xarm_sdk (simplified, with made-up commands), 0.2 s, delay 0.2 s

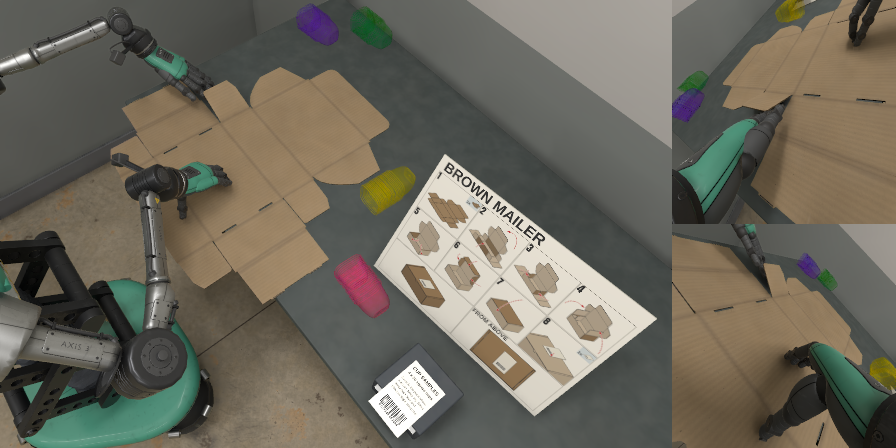R 448 -39 838, -2 1 -100, 94 34 -1, 96, tips 15 -12 123, 21 106 124, 4 105 125, -13 107 122, -28 104 102. L 555 264 828, -16 -4 -99, -74 66 9, 29, tips 56 -104 74, 27 -142 99, 4 -153 102, -18 -145 98, -40 -121 88. Base. Camera 304 -692 1794, 32 37 -87, 78 -62 2
right.set_servo_cartesian([448.3, -38.6, 838.0, -179.3, -0.9, 109.7])
right.set_gripper_position(850)
right.move_thumb(15.3, -12.1, 123.1)
right.move_index(21.1, 105.7, 124.2)
right.move_middle(3.8, 105.0, 125.2)
right.move_ring(-12.5, 106.7, 121.6)
right.move_little(-28.1, 104.4, 102.2)
left.set_servo_cartesian([555.2, 263.8, 827.8, 174.7, -8.0, -131.0])
left.set_gripper_position(254)
left.move_thumb(56.0, -103.9, 74.4)
left.move_index(26.5, -142.0, 99.1)
left.move_middle(4.0, -153.2, 102.4)
left.move_ring(-17.7, -145.1, 97.6)
left.move_little(-39.7, -121.1, 87.6)
base.move(0.0, 0.0, 0.0)

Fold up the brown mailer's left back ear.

right.set_servo_cartesian([446.8, -39.5, 827.8, -176.8, -1.3, 109.9])
right.set_gripper_position(848)
right.move_thumb(15.4, -12.0, 123.2)
right.move_middle(5.9, 109.5, 126.3)
left.set_servo_cartesian([563.4, 262.1, 821.9, 179.5, -6.9, -133.3])
left.set_gripper_position(273)
left.move_thumb(55.9, -104.0, 74.3)
left.move_index(27.1, -146.0, 91.5)
left.move_middle(4.4, -153.1, 102.5)
left.move_ring(-18.0, -144.4, 97.0)
left.move_little(-40.1, -123.4, 84.8)
base.move(0.1, 0.1, 0.0)
